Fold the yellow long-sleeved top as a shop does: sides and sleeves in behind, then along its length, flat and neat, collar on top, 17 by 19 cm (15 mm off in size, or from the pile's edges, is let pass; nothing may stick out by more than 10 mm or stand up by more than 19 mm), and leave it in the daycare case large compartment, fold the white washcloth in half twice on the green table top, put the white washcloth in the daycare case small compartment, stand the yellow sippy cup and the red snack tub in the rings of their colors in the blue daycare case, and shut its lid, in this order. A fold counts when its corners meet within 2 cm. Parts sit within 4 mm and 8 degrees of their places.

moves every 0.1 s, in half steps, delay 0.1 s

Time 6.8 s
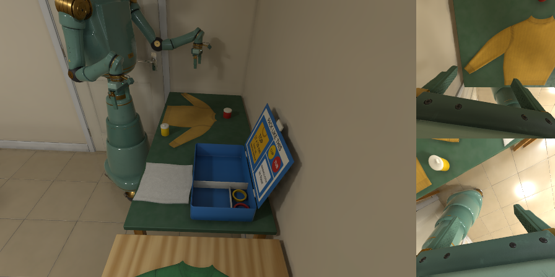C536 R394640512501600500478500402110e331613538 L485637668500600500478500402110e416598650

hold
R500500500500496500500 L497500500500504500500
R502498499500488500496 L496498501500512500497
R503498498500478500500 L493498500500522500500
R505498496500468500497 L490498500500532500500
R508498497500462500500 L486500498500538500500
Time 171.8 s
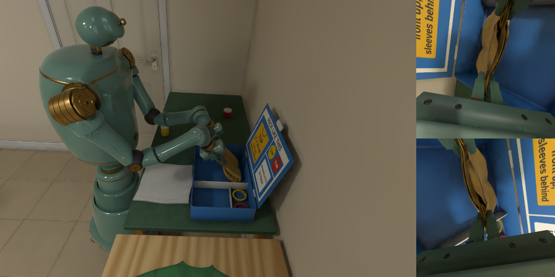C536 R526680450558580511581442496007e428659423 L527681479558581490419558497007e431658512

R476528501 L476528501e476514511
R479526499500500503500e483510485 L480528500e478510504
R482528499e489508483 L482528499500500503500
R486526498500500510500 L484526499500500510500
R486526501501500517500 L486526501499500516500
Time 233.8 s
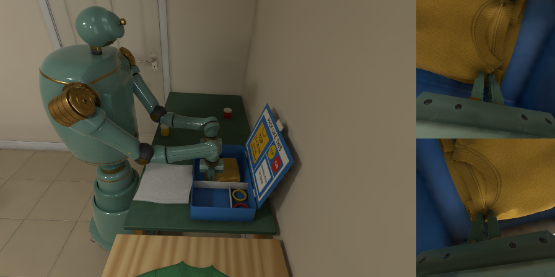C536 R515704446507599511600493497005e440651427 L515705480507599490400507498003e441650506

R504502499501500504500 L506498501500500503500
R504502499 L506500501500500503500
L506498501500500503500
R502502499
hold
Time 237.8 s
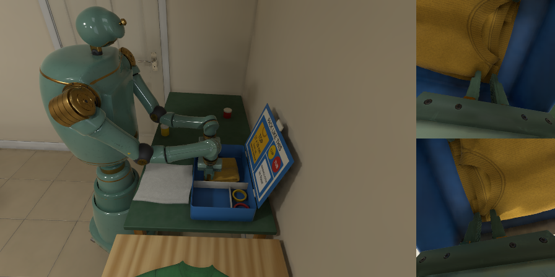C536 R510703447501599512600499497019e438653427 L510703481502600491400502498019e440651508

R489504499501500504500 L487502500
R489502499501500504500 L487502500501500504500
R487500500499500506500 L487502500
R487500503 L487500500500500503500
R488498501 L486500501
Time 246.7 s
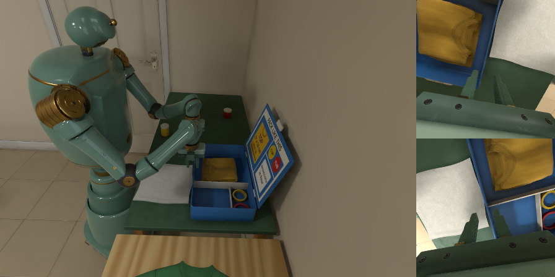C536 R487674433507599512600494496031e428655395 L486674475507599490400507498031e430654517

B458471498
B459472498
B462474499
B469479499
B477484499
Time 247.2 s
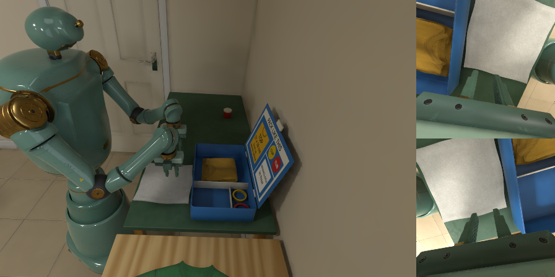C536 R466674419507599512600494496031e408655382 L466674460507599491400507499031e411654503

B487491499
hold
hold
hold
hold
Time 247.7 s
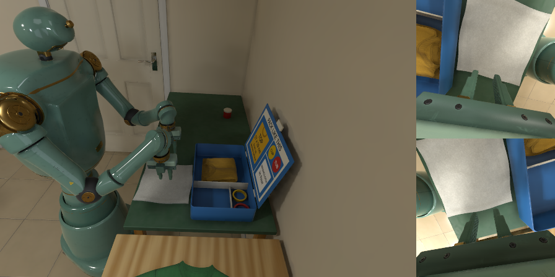C536 R463674417507599512600494496031e404655379 L463674458507599490400507499031e407654501

hold
R486506501 L485506504
R470516503499500498497e476514485 L470516508502500499497
R449526506498498497500 L453528511502502499500
R435534507496498498500 L440536513503502498500
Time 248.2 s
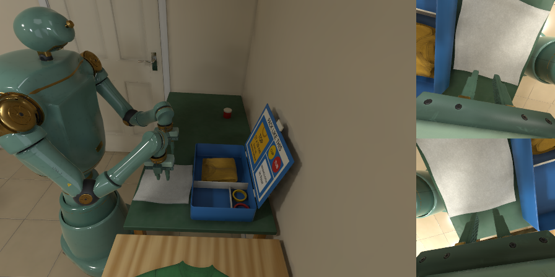C536 R458677418508599511600493496028e399658377 L458677459507599491400507499028e402657503

R432540510496498498500 L435540514503502498500
R433542511496498498500 L435542514
R433544511497498500500 L435546514503502500500
R433546511496498501500e424524513 L434548513e421524505
R434550513496498501500e421520518 L436548512503500500500e417520501
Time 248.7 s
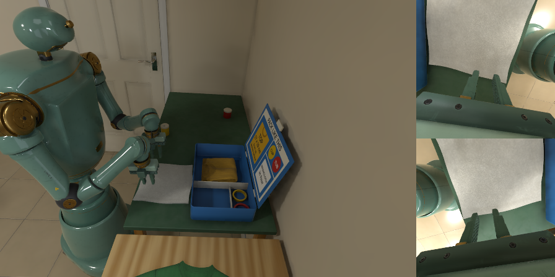C536 R440688420509599508600491498028e380665380 L441689463508599493400509501028e383665505

R440552513494498499500e420516524 L442550509e417516493
R450552511 L453552508503500500500
R465550507 L466550506
R480542503 L480542503
R488532501 L488530501
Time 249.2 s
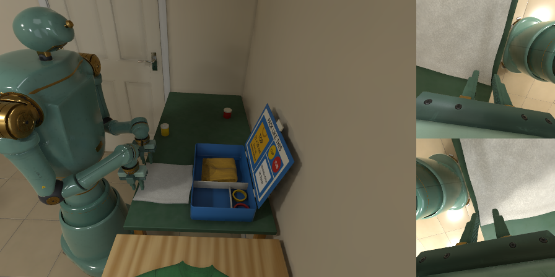C536 R429701422509599506600491499028e363668387 L430702465508600495400508501028e365668502

R496516501 L496516501
R498506501
L500500500
hold
L500500500
R500506500 L503506500
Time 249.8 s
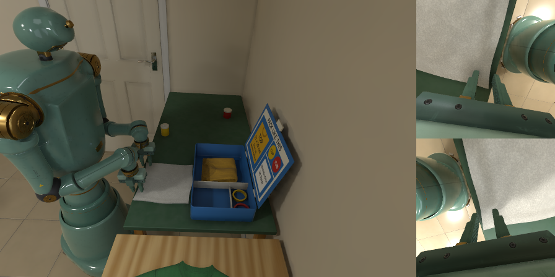C536 R429703422509599506600491498028e361668389 L430704465508600495400508501028e363668501

R502514499 L503514500
R502516499 L502516499
R500512500 L500512500
L500506500
hold
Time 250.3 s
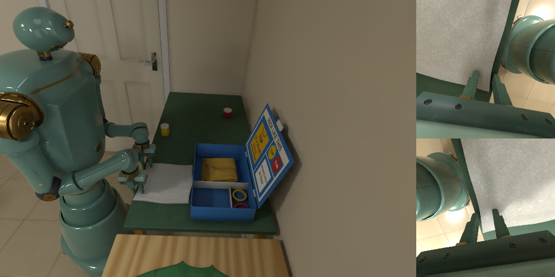C536 R429706422509599505600491498028e359668390 L430707465508600495400508501028e362667499

R500500500500500500497 L500500500499500498497
R500500500500500500496
hold
R500498500500500500503
hold
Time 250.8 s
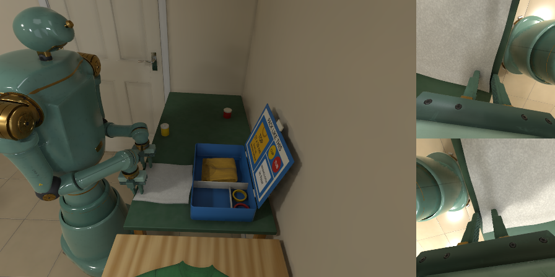C536 R429706422509599505600491498024e359668390 L430707465509599494400509501025e361667499

R500500500
L500498500500500500503
hold
L500500500500500500497
R500500500
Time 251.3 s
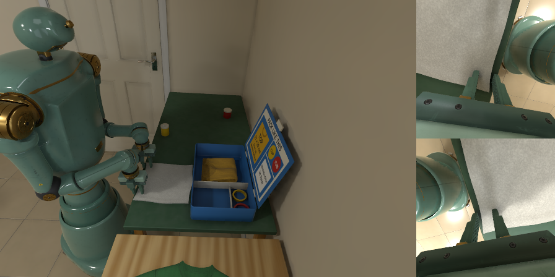C536 R429706422509599505600491498027e359668390 L430707465509599494400509501028e361667499

R500502500 L499502498
R500504500 L500504500
R500504500 L500506500
R500504500 L500506500
L500506500500500500503
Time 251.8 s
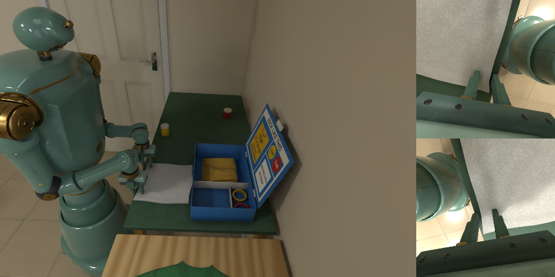C536 R429707422509599505600491498027e359667391 L430708465509599494400509501025e361667498

R500504500 L500506500501500502503
hold
R501504502498500501497 L500504500500500500496
R503504500
R503504500500500500495 L503504500500500500494
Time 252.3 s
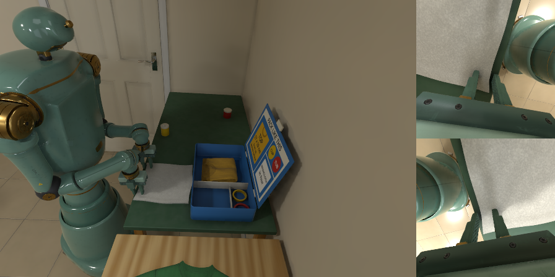C536 R430707422509599505600491498024e360667391 L430708465509599495400509501024e361667498

R503504500 L503504500500500500495
R503504500501500502495 L503506500500500500494
L503504500
R503504500500500500496 L503504500500500503497
R504504499 L504506499
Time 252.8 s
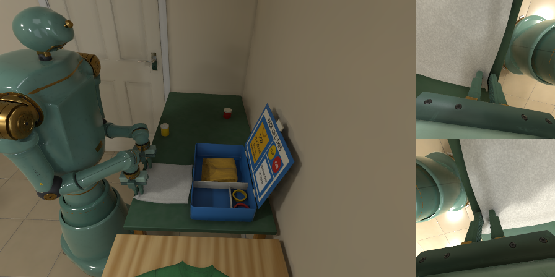C536 R430707422509599505600491498013e360667391 L431708465510599495400510501013e362667498

R504504499501500502497 L503504500501500502497
L503504500500500500500
R504506499498500501497 L503506500500500500497
L506504501
R503504498 L504504499500500500497
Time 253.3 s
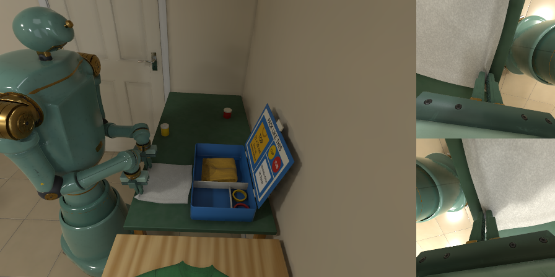C536 R431707423509599505600491498005e361667391 L432708465509599495400509501006e363667498

R504504499 L506504501
R506504498
R506504498500500500490 L506504501
hold
hold
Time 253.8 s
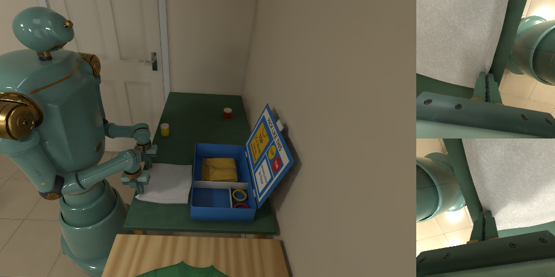C536 R432707423509599505600491499003e362667391 L433708465509599495400509501004e363667497

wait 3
L501506502
hold
hold
R500494497 L500494500
R500480497 L498482501
R499464498500502497500 L498464501
R494452499 L494450502500498497500
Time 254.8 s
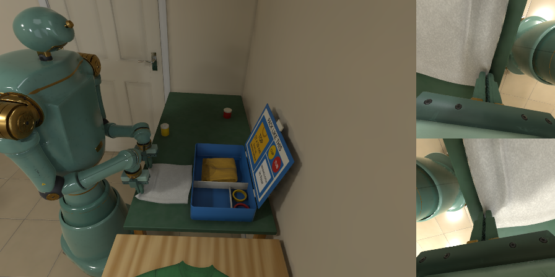C536 R432703422510599505599490498003e363668390 L433704465509599494400510501004e364668499

R492446499499500496500 L491446502
R492446499499500496500 L490448500502500496500
R492446499499500496500e531498461 L491446502501500494500e531498537
R492446499499500496500e543496452 L491446502
R494442502499500496500e564488436 L492444499500500497500
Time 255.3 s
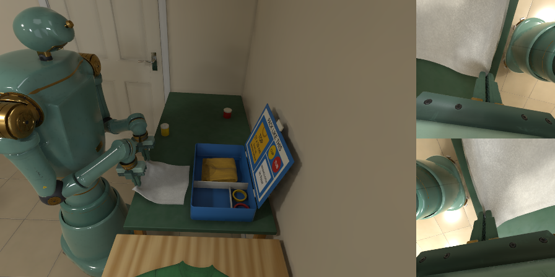C536 R430690422514599505599486498003e369667382 L431691465514599495401514500004e370667507

R494438502500502497500e608466397 L492440499500500497500e593476582
R493436498e637442382 L490436500e632450610
R491436495500500500500e631428405 L491438505500500500500e640432600
R490444497e599436442 L489446506e607436564
R493460498e562454470 L492462503e566454533
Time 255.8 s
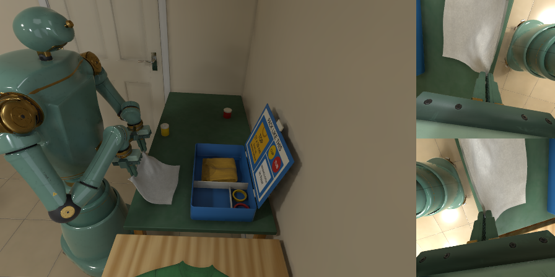C536 R428674423518598505598482498003e397654359 L429675465517598495402518500004e398656528

R503496498500502507500e518488494 L501496502499500506500
R514528499500500510500 L513528500500500510500
R520542500500500513500 L520542500501500514500
R522536499500500513500 L523536500501500514500
R519526498500500510500 L520526500500500510500
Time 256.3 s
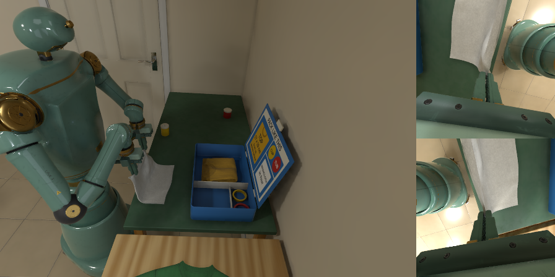C536 R430677422510599505600490498003e397655361 L431678465509599495400509501004e398656526

R514518499500500507500 L516516501500500507500
R509508498 L508508501500500503500
hold
hold
hold
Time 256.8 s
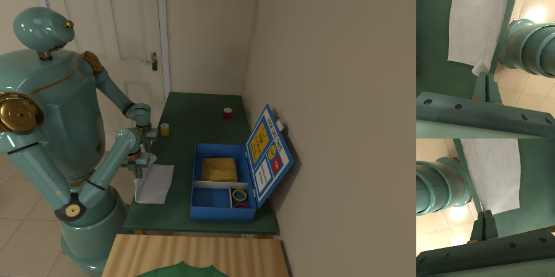C536 R433680422506600505600495498003e396656363 L434681465505600495400505501004e397657524

L500500500
hold
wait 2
R506500498499500506500 L507500500501500504500
R513500497500500510500 L518500497500502510500
R523502497501500514500 L530502492501502514500
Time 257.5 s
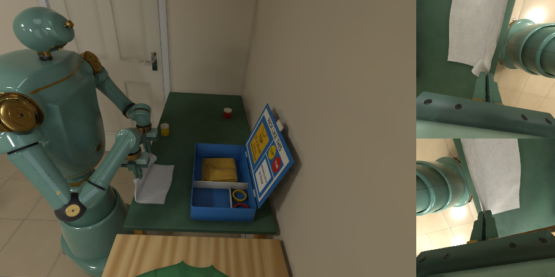C536 R434680422503600505600497498003e397656363 L434681465503600495400503501004e399657523

R530504497501500517500 L537504492501500517500
R532506496500498520500 L540506492501500517500
R532508496502498519500 L538508494499500518500
R530514497501500517500 L535514493499500518500
R530518497501500517500 L535518493501500517500
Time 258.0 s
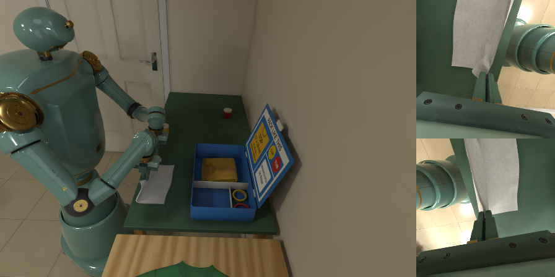C536 R442682421487599506599513499003e404652367 L444683463487599495401487502004e407653517

R528522496501500517500 L534522494499502516500
R528524496502500516500 L535524496499502516500
R525526496501500514500 L534526494501500514500
R525528496501498514500 L531528494501500514500
R523532497499498516500 L528530494500500513500e513490452
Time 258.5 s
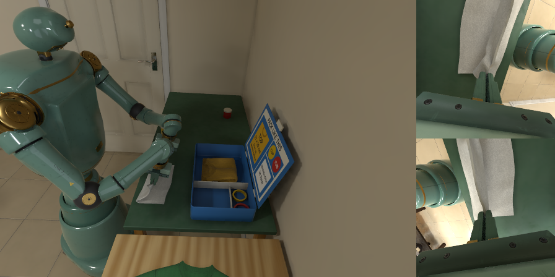C536 R449689420472596506596528500003e409650373 L453690461471596496404471502004e413649507

R522534499499500516500e515494539 L526534495500500513500e510490447
R520534500500500513500e510496543 L523534497500500513500e511486446
R516536498501500512500e507496545 L519536498501500512500e513482445
R512534499500500510500e508496544 L514536499501502512500e513478447
R507532500500500510500e507494542 L512532499502502509500e515476451
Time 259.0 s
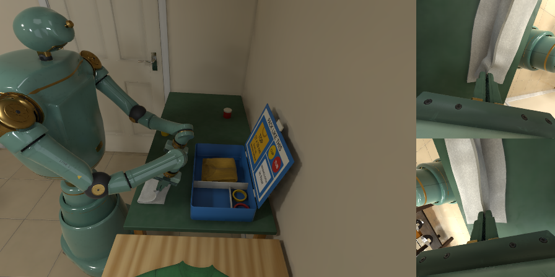C536 R454698420459591506591541501003e412649384 L459699460459591495409459503004e417645493

R506526501499498508500e507494535 L507526500500500507500
R504516499e507494525 L506518501
R501508502500500503500 L503510500501500502500
L500502500
R499500498500500500500
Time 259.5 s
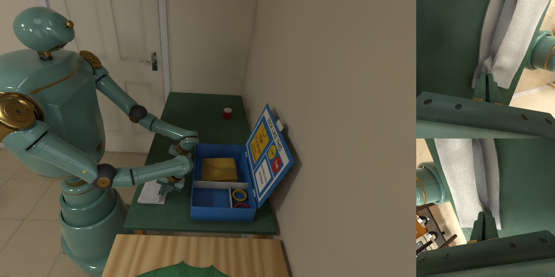C536 R456703420454589505589546501003e414647390 L461704460454589496411454503004e420640488

hold
hold
hold
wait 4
R497488500499500498500 L496488501499500498500
R494474499499500496500 L493476500499500496500
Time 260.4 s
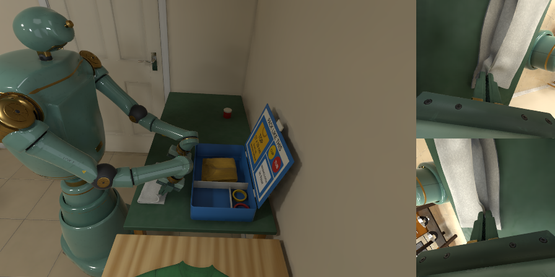C536 R456702420455589505589545501003e413648389 L460703460454589496411455503004e419642489

R487460500501500494500 L487460503500500493500
R483452501501500492500 L478450501498500491500
R477450500500500490500 L471450502499500488500
R471452502500502487500 L468452502499500488500
R464454502499502486500 L463456501499500486500
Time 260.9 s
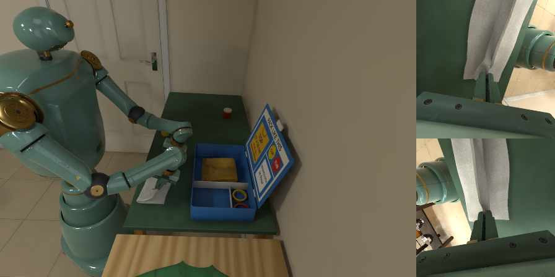C536 R451691420464593505593536500003e410650377 L455692461464593495407464503004e413649501

R458460502499500486500 L458460502501500484500
R452466504501500484500 L451464502499500483500
R450470503499500483500 L450470503498500484500
R450474503499500483500 L447476503498498484500
R447480503499500483500 L445480504501498484500
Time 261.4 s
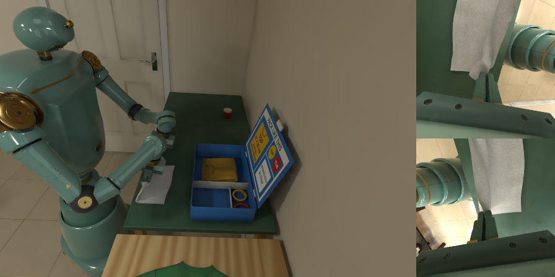C536 R439682421479598505598521500003e404652366 L444683461480598494402480503004e407653514

R447492503499502483500 L444492503502500483500
R448504505499502483500 L444502503501500482500
R454516503499500483500 L447514503499500483500
R458524502499500483500e444526493 L450524503499498483500e437530513
R466530501497500487500 L460532500500498487500
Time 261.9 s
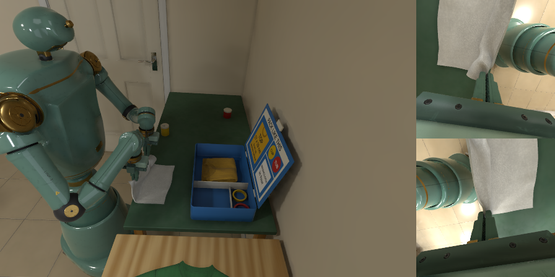C536 R426684421495600506600505499003e392658362 L430685462495600495400495502004e395659520

R477530500 L474528499
R503504500501500504500 L504504499501500504500
R527476499501500512500 L533476500500502513500
R540466500501500514500 L544468499499502516500
R536472498501500514500 L542472498499500516500
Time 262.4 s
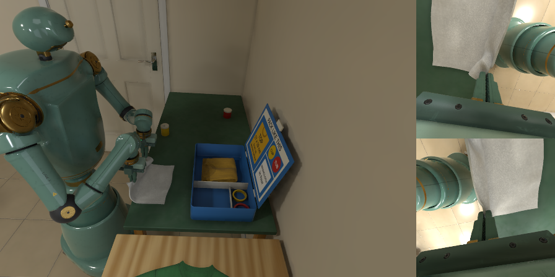C536 R428684421491599505600509499003e395657363 L432685462491599495400491502004e398658519

R524480499501500512500 L529480498499500511500
R517486499500500507500 L519486498500500507500
R510494500501500504500 L510494500
hold
hold
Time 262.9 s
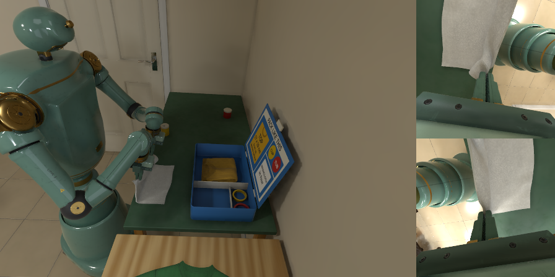C536 R433681421484599506599516499003e401653363 L437682462484599495401485502004e405654519

hold
hold
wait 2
R497500500
hold
hold
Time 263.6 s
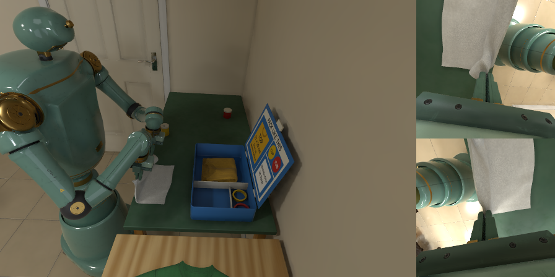C536 R432681421484599506599516499003e401654363 L437682462485599495401485502004e405654519

hold
L500498500504500502500
R503498500 L500498500511500501500
R507498500500500503500 L503498500518500501500
R510498500 L508498501522500503500
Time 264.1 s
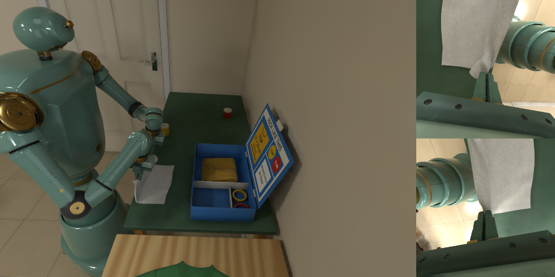C536 R433681421484599506599516499003e401653363 L437682462484599502401484501004e410651519

R514500499501500504500 L511498501525502503500
R519500498501500504500 L516500501524504505500
R524504499500500507500 L520504500523506507500
R529506498500498510500 L527506499522506509500
R532510498500498510500 L532510498519508508500
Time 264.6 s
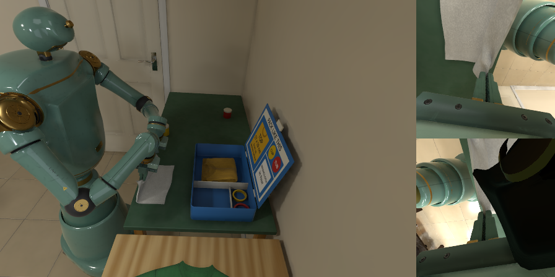C536 R439682421478597506597522500003e405651365 L442683462479595524402478501004e422640513

R533514497500500510500 L532514498516508508500
R530518497501500512500 L529516498512510509500
R527518499500500510500 L526518498507508510500
R522516499500500507500 L522516499503506508500
R516512501499500506500 L516512501501504504500
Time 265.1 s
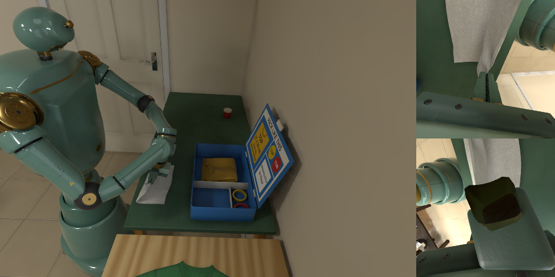C536 R446686420469595506595531500003e409650371 L449687461473590535405470505004e426636504

L508506501
L502502499500502500500
R499500498
R499500498
hold
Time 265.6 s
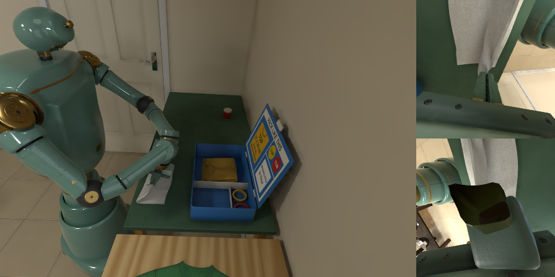C536 R447687420468594505595532500003e410649372 L450688461473590535405469506004e426636503

hold
hold
R490492500500500497500 L491492502499498496500
R478484501500500493500 L481486502497496492500
R464480502500500487500 L467480503496494488500
R454482503499500483500 L457480503493494485500
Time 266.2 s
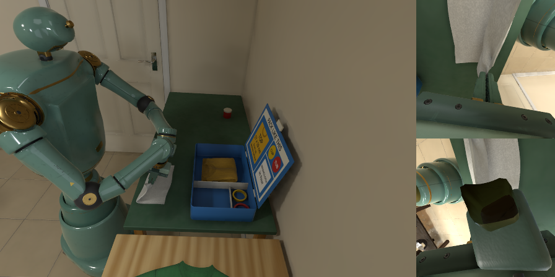C536 R444684420473596506596527500003e407651369 L447686461477592533403475504004e425637507

R447490503500500480500 L450488503492494483500
R444498503499502478500e455522474 L447498503493494480500
R446504501497502477500 L447504503491494479500
R448508502497500477500 L446508501490496477500
R448514502499500478500 L444516503490498480500
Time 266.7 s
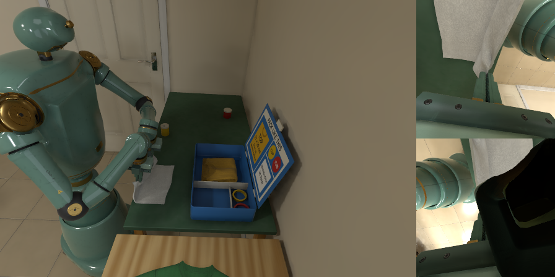C536 R430684421493600505600507499003e395657363 L434685462494597524400493501004e418644517

R451520502499500483500 L446524501491502482500
R461526502501500484500 L456534501491504485500e445540520
R477528500499500488500 L472540499491504489500e445536514
R504524499499500498500 L502534499496502501500
R529516498500500513500 L532522498500500513500
